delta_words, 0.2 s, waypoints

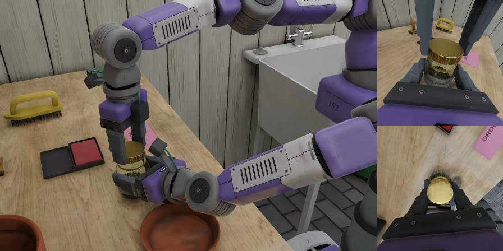R -127 429 597, 0 100 0, 44 0 90, 59. L -125 485 596, -72 27 64, 66 0 75, 71. Camera 544, -1 53 85, 100 1 0

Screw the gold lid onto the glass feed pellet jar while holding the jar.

R down 5 close 10 L right 0 tipaway 0 close 10
